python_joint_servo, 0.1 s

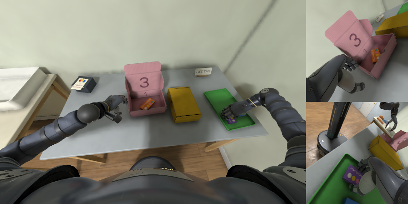R joints 31 58 -28 53 95 -98 -121, 424 -510 779, 0 0 -100, -22 98 0, 47, tips 16 14 124, 21 77 125, 4 76 125, -13 75 122, -27 74 110. L joints 16 57 -40 137 21 -63 45, 434 175 887, 20 -7 -98, -92 33 -21, 52, tips 15 -13 125, 21 -81 125, 4 -81 125, -12 -81 122, -28 -83 109. Torso joints 691. Base. Head 0 55. Camera 122 0 1392, 57 0 -82, 0 -100 0
right.servo_j([0.536, 1.005, -0.495, 0.930, 1.666, -1.718, -2.115])
right.gripper.move(0.047)
right.move_thumb(0.016, 0.014, 0.124)
right.move_index(0.021, 0.077, 0.125)
right.move_middle(0.004, 0.076, 0.125)
right.move_ring(-0.013, 0.075, 0.122)
right.move_little(-0.027, 0.074, 0.110)
left.servo_j([0.277, 0.996, -0.690, 2.394, 0.368, -1.099, 0.787])
left.gripper.move(0.052)
left.move_thumb(0.015, -0.013, 0.125)
left.move_index(0.021, -0.081, 0.125)
left.move_middle(0.004, -0.081, 0.125)
left.move_ring(-0.012, -0.081, 0.122)
left.move_little(-0.028, -0.083, 0.109)
torso.move(0.691)
base.move(0.000, 0.000, 0.000)
head.move(0.000, 0.960)

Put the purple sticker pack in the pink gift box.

right.servo_j([0.528, 1.038, -0.476, 0.990, 1.687, -1.738, -2.071])
right.gripper.move(0.032)
right.move_thumb(0.016, 0.030, 0.122)
right.move_index(0.021, 0.068, 0.124)
right.move_middle(0.004, 0.070, 0.124)
right.move_ring(-0.012, 0.073, 0.121)
right.move_little(-0.027, 0.071, 0.110)
left.servo_j([0.275, 0.997, -0.689, 2.395, 0.367, -1.099, 0.788])
left.move_thumb(0.015, -0.014, 0.125)
left.move_index(0.022, -0.081, 0.125)
left.move_middle(0.004, -0.081, 0.126)
left.move_ring(-0.012, -0.080, 0.122)
